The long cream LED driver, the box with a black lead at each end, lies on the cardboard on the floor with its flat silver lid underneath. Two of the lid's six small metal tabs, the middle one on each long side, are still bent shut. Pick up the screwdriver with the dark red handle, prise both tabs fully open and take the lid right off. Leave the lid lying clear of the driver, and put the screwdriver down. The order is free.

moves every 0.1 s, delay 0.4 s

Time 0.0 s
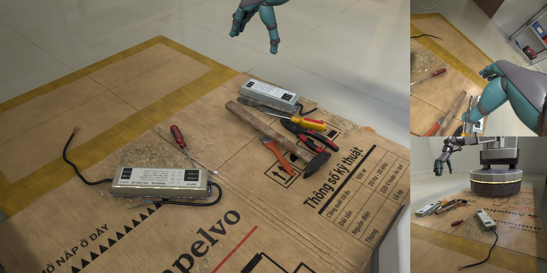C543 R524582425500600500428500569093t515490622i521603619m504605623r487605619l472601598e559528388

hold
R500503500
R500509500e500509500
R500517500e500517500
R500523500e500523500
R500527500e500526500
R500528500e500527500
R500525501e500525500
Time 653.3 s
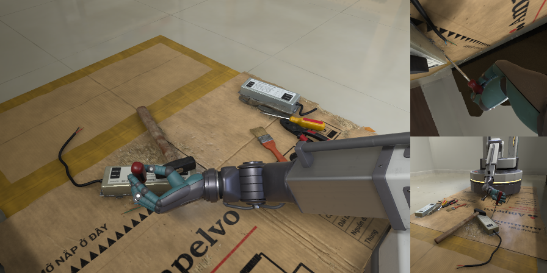C543 R463621358416476549446546429013t515533621i520561622m504560622r488558619l472559607e537603340

R501500507493496499500
R501499507494496500500
R501499508494496500500
R501499508494496500500
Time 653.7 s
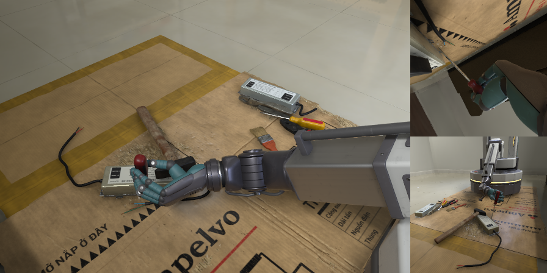C543 R464620361413481545451539422013t515533621i520561622m504560622r488558619l472559607e537602346

R501500507494496500500i499473489r501494498
R501500506495496500500
hold
R500500501499499500500i497476490
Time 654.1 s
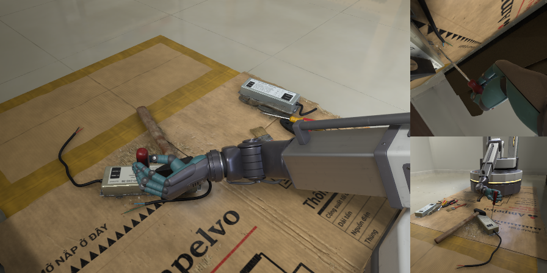C543 R464620364410485542456532416013t515533621i520561622m504560622r488558619l472559607e537602352

R500500500499500500500
Ri496478491
Rt505537480i496479491m500488495r501494498l501498500
Rt506537480i495481492
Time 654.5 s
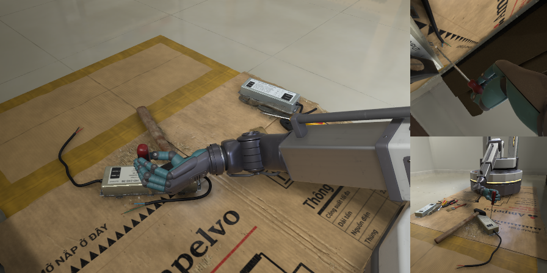C543 R464620365409487539459528413012t515533621i523559622m505560622r488559619l472559607e537602355

Ri494482492m500489496l502497499
Ri497476489m501491497l501495499
hold
Rt508537480i496477490m501493497l500499500
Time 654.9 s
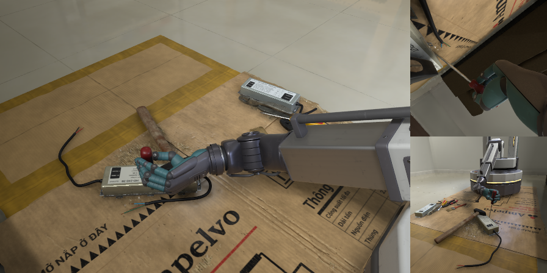C543 R464620365409487539459527413004t511536620i522556621m504554620r489555618l472560608e537602355

Rm500492496r500498499
hold
R501501498t509537479i498474488m501493496l500498500
R502502496
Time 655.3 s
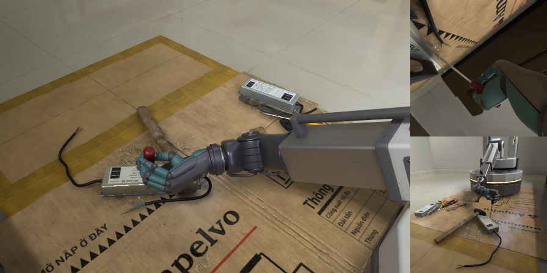C543 R464620365409487539459527413003t512536620i522556621m504553621r489554618l472558607e537602355

R501502496499502499500
R499502498498504498500t510537479r500499500l500496499
R498502500498506498500
R497502501497506498500
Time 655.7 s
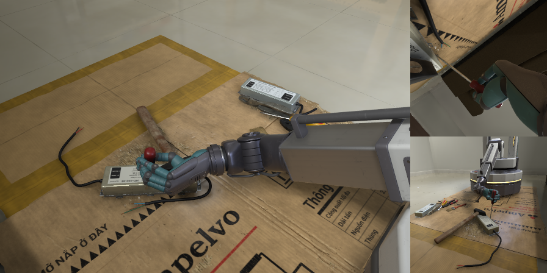C543 R465621364409487539459527413003t512537621i521556621m504553621r489553618l472558608e538602354

R497502502497506497500r500499500l501500500
R497502502497506497500
hold
R499501500499502500500
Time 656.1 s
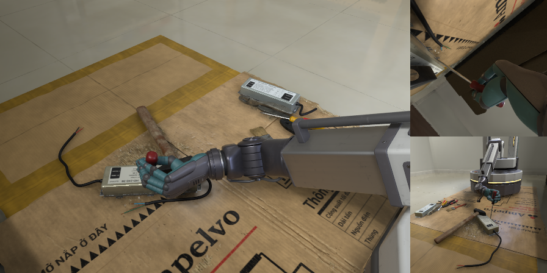C543 R464622364412491546453526415000t515538620i521555621m504551620r489553618l472555607e537602351

R500501500500501500500
Rt507534480m500495498r500498499l500498500
hold
hold
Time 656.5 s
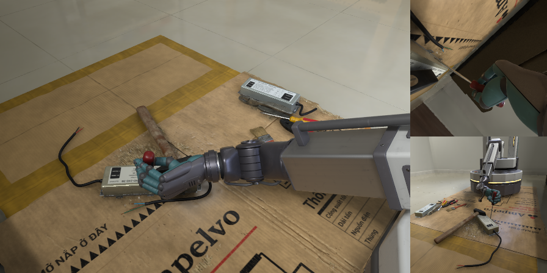C543 R463622365414494551449525417000t515538620i521555621m504551620r489552618l472556607e537601349

Rm500497498l501495499
hold
hold
Rt505534480i499475488m501498499l500499500
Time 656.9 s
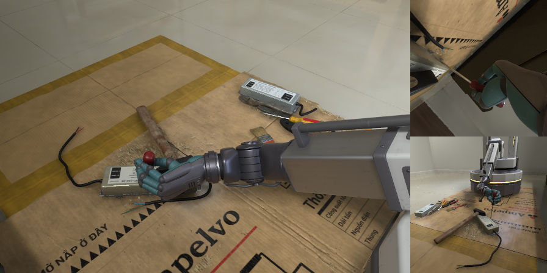C543 R463623365414494551449525418000t516538620i521555621m504551620r489551617l472556607e537601349

hold
R500500499
R500501496
R500503494
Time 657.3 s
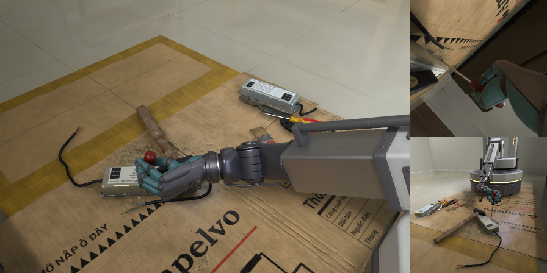C543 R463623365414494551449525418000t517538620i521555621m504551620r489551617l472553607e537601349

R501505495
R501505497m500497499l502499500
R500505499
R500504500
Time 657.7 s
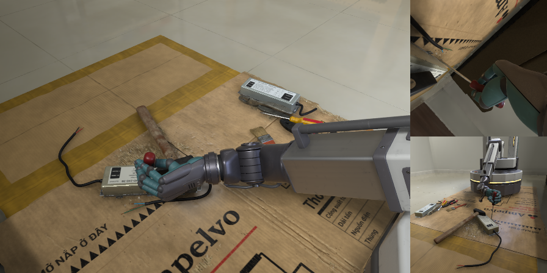C543 R463623364414494551449525418000t517538620i521555621m505551620r489551617l471554607e537602347

Rt504534481l502496499
R500501500
hold
hold
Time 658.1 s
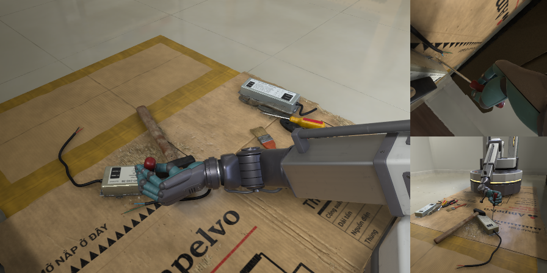C543 R463625363414494551449525418000t516538620i521555621m504551620r489551617l472554607e537603347

Rm500498499r501490493l502498499
Rr502484490l503498499
Rr502484490
Rr502485489l501499500
Rr503485489l501499500
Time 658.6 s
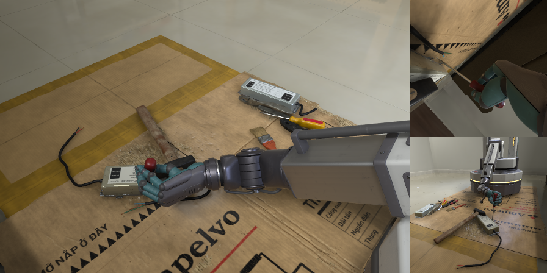C543 R463625363414494551449525418000t516538620i521555621m504551620r489550617l473553607e537604347

Rm500499500
Rr502488491
Rt502533481i499475488
hold
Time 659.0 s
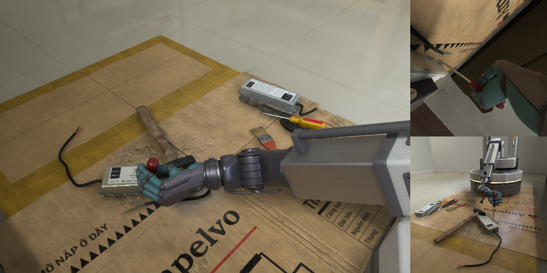C543 R463625363414494551449525418000t517539620i520555621m504550620r489543612l475551606e537604347

hold
hold
hold
hold
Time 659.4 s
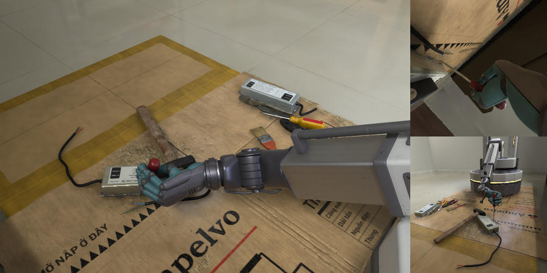C543 R463625363414494551449525418000t518539620i520555621m504550620r489542611l475550606e537604347

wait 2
R502497500
R504494500
R503493500501499498500
R501494500502498495500
R499495500502497493500
R497496500503496492500
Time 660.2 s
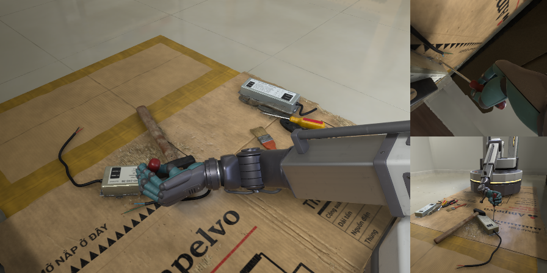C543 R464625363414494551449525418000t518539620i521555621m504550620r489542611l475550606e537603347

R496498499503496491500
R495498499503496490500
R495499499503496490500
R495498499503496491500
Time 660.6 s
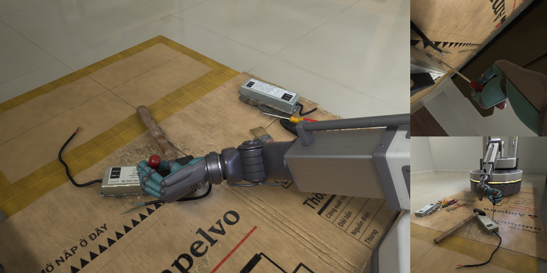C543 R464623362413499548454531417000t518539620i521555621m504550620r489542611l475550606e537597348

R496499499503496491500
R496499499503496490500
R496500498503496490500
R496501498503496491500
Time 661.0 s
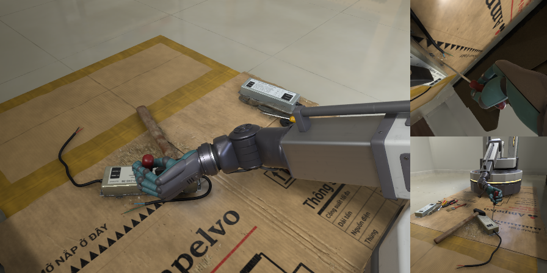C543 R462622362410509543464541416000t518539620i521555621m504550620r489542611l475550606e533590349

R497503500502498492500
R498504501500501494500
R499503501
R500501501500501499500
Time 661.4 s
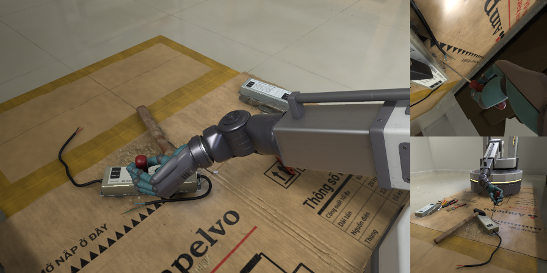C543 R460623361410520539475549416000t518539620i521555621m504550620r489542611l475550606e529585350

hold
hold
hold
hold
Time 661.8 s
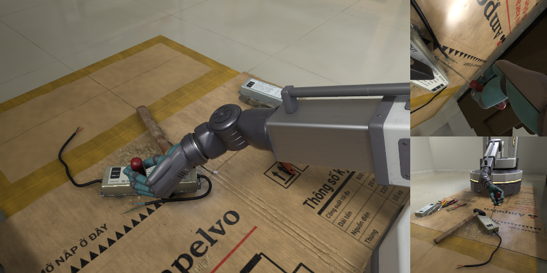C543 R460624361412526539478551417000t518539620i521555621m504550620r489542611l475550606e527584350

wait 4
R500501500
R500503500500499499500
R499503501
R499503501
R500503501
R500503501
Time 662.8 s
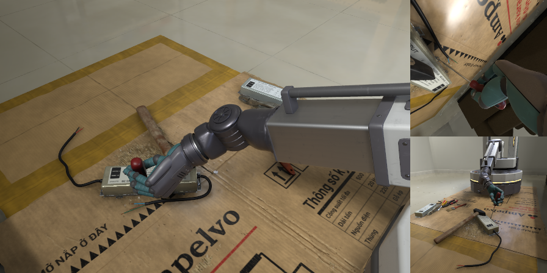C543 R460625361412526539479551417000t518539620i521555621m504550620r489542611l475550606e527584350

hold
hold
hold
hold
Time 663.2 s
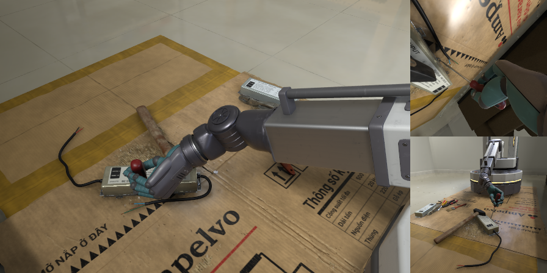C543 R460626362412526538479552417000t518539620i521555621m504550620r489542611l475550606e527585351

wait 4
R501500500499502500500
R501501501499504501500
R500501501499504501500
R500500501499504501500
R500500501499504501500
R500501501499504501500
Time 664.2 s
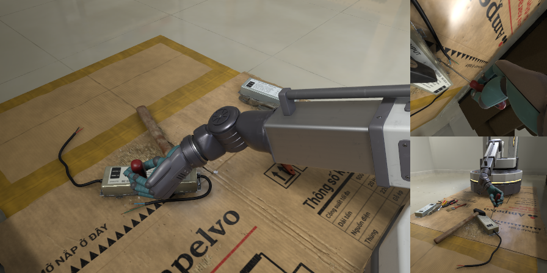C543 R460626362413526541477551417000t518539620i521555621m504550620r489542611l475550606e527585350

hold
R500500500
hold
hold
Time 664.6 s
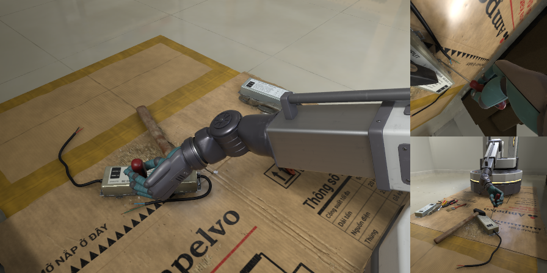C543 R460626363415526545471549418000t518539620i521555621m504550620r489542611l475550606e527586349

R500501500
R500502501
R500503501
hold
R500501500
hold
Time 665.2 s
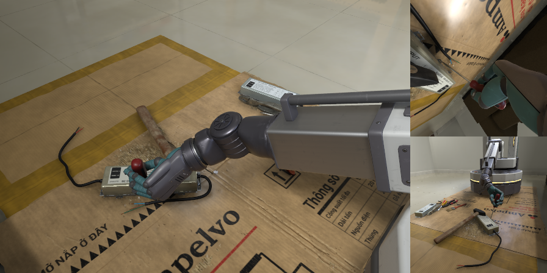C543 R460627363415525546471549418000t518539620i521555621m504550620r489542611l475550606e527586349

hold
hold
hold
hold
hold
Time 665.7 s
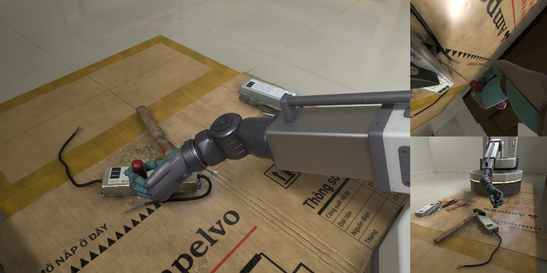C543 R460627363415526546471549418000t518539620i521555621m504550620r489542611l475550606e527587349

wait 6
R500502499501500500500
R500504498503499500500
R500505498504499500500
R500505498504499500500
R500506498504499500500
R500507498504499500500
R500507499504499500500
R500507500504499500500
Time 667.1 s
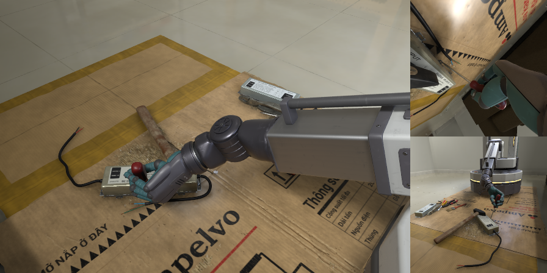C543 R460628362414524546472553420000t518539620i521554621m504550620r489541611l475550606e527587347

R500508500504499500500
R501509500504499500500
hold
R500507503
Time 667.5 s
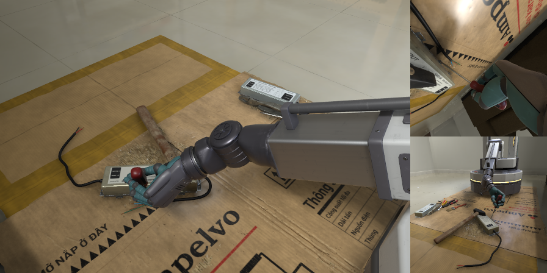C543 R460629360414521546473557422000t517538620i520554621m504550620r489541611l475550606e527588345

hold
hold
hold
hold
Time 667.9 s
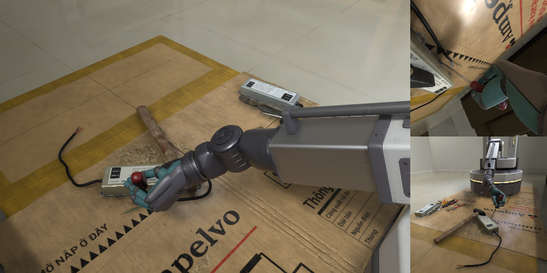C543 R460629359413520546474560424000t517538620i520554621m504550620r489541611l475550606e528589343

Rt502524485i499475487r501497497
Rt503523486
R500501500r500499499
Rt499494499i500501500r500500501
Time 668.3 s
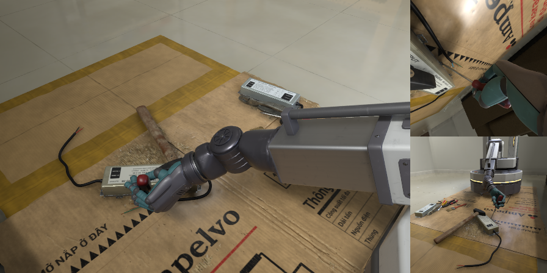C543 R460631360414520546474560424000t517546617i521554621m504550620r491532604l475550606e527590344

Rt498479501
Rt498479501
Rt498483501i500499500
Rt498489502
Rt498492502i500499500r500500499
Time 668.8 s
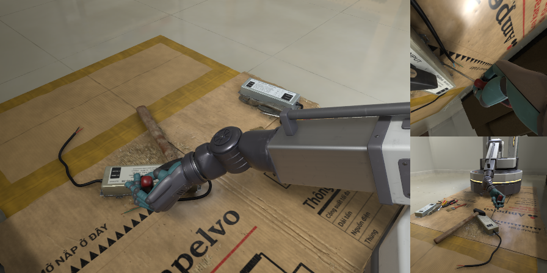C543 R460631360413520546474560425000t516544617i521554621m504550620r491530603l475550606e528590344

Rt499495502
Rt499497502
hold
hold
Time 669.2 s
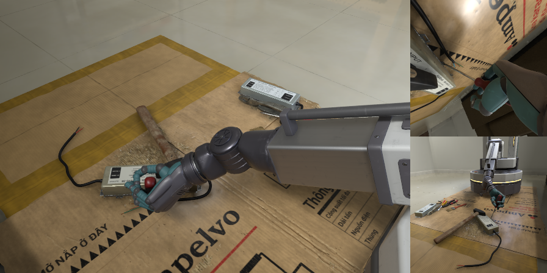C543 R460631360413520546474560425014t513523619i521554621m504550620r491531603l475550606e527590344

Rt500499500
hold
hold
Rm500499498r499502500l500501500
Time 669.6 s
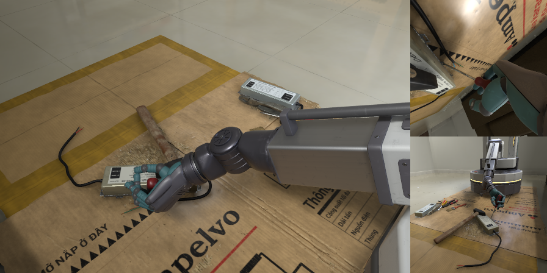C543 R460631360413520546474560425018t512519622i521554621m504550620r491531602l475550606e527590344

Ri501499499m501490492r500497494l501500500
Ri502502500m501484488r500494491l502497499
Ri501501500m501485488r501494491
Ri500497498m500488488r501496492
Ri499494497m500493491r501498493
Rm500496492r500499494
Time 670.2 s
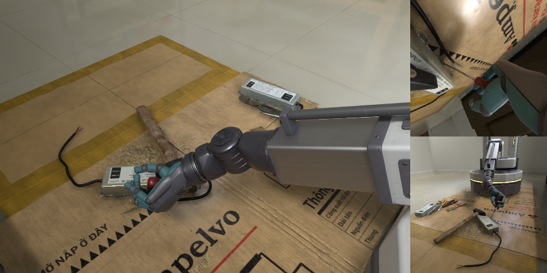C543 R460631360413520546474560425016t512518621i521553620m505544615r491530599l476551606e528590344

Ri499495497m500498494r500499494
Ri500495497m500499494r500499494
Ri500495497m500499494r500500494
Ri500496497m500499494r500500494
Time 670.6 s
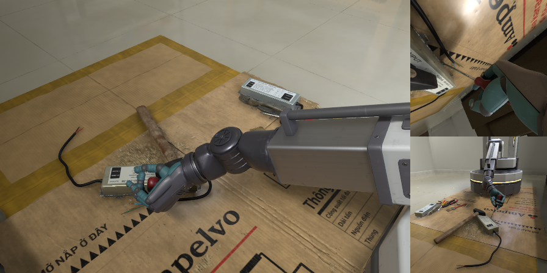C543 R460631360413520546474560425007t512518621i521550618m505529601r492524589l477548605e528590344

Ri499496496m500499493r500500494
Rm500499493r500501494
Ri499497496m500499493r500501494
Ri500497496m500499493r500501494
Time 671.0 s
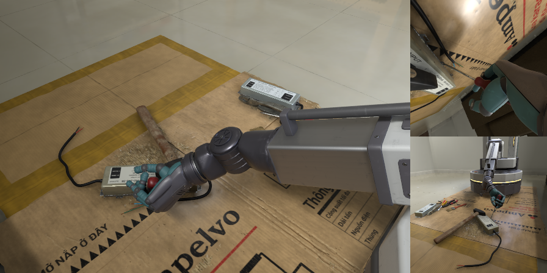C543 R460631360413520546474560425003t512518621i521544615m505527593r492524582l477548605e527590344

Ri500496495m500499492r500501494
Ri500496495m500500492r499501494
Ri499497495m500500492r499501494
Ri499497495m501500492r499501493
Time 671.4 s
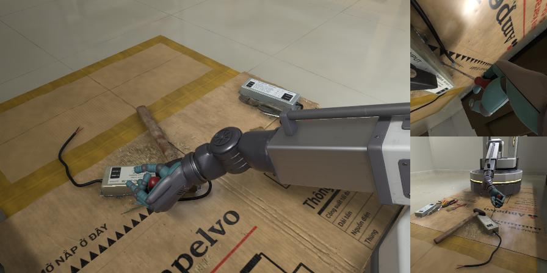C543 R460631360413519546474560425001t512518621i520540610m505527587r492524575l477548605e527590344

Ri499497495m501499491r500501493
Ri500497494m501499490r501501492
hold
hold
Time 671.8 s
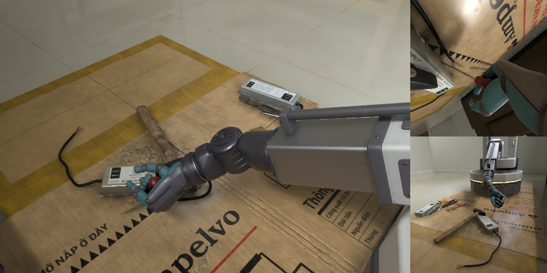C543 R460631360413519546474560425000t512518621i519535603m505528583r491526571l477548605e527590344

hold
hold
R501501500
hold
hold
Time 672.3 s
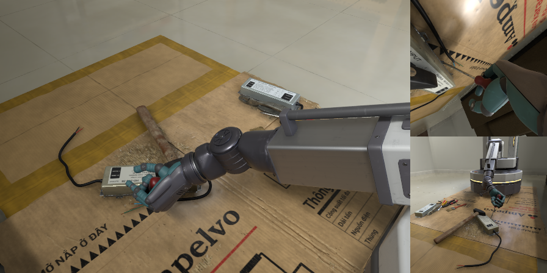C543 R460631360413519546474561425000t512518621i519533598m506528581r492526570l477548605e527590344

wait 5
R499502500
R498502501499501498500
R497503501500502497500
R497504501500502497500
R497504502499501497500
R497505503499501498500t493502500i500499499r500500497
R496505503499501498500i500499498r500500496
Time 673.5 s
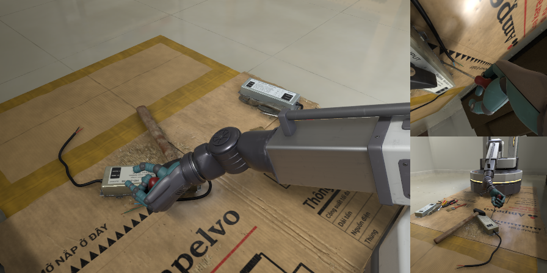C543 R459631360414520546474561425000t512518621i519533598m506528581r492526570l477548605e526590344

R496506502500501498500i500499497r500500494
R496507503500501498500i500499497r501501492
R496507503500501498500i500499497r501501492
Rr502501492
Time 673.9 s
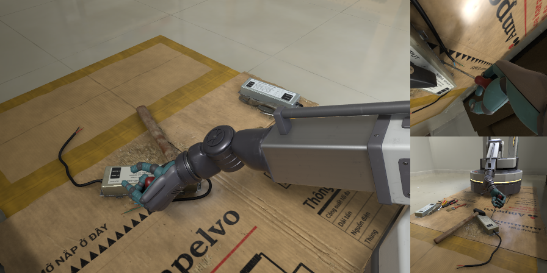C543 R457631360415523547475562425000t509518622i519532598m506528581r491526571l476547605e524589344

hold
hold
hold
hold
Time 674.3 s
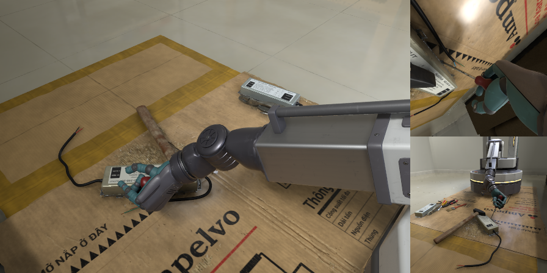C543 R456632360417527549476563426000t506519621i519532595m506527580r491526570l476547605e521588343

R500505502
Rt495501499r500501498
Ri500499498r499501497
Ri500499497r499501495
